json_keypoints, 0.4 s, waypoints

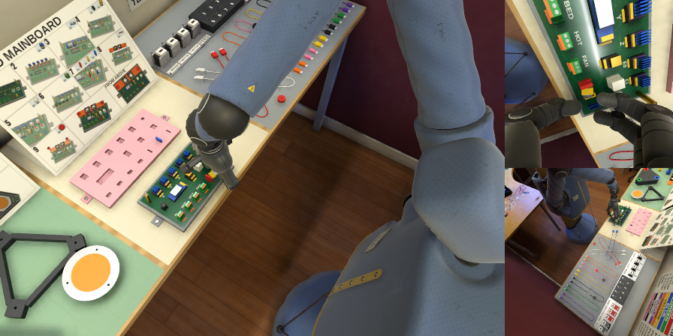R 575 -34 769, 9 -20 -97, 94 -32 16, 20, tips 0 -23 158, 15 21 160, -15 18 159. Base. Camera 233 352 1618, 27 -44 -85, -83 -56 3
{"arm": {"points": [564.4, -9.8, 886.1, 556.7, -28.0, 766.1, 594.2, -40.7, 772.3], "thumb": [0.0, -22.8, 158.5], "index": [15.2, 21.3, 160.2], "middle": [-15.2, 18.4, 159.3]}, "base": [0.0, 0.0, 0.000]}

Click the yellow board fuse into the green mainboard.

{"arm": {"points": [563.2, -8.9, 894.9, 556.5, -27.0, 774.8, 594.2, -39.4, 781.3], "index": [15.2, 20.3, 160.2], "middle": [-15.2, 20.2, 160.0]}}
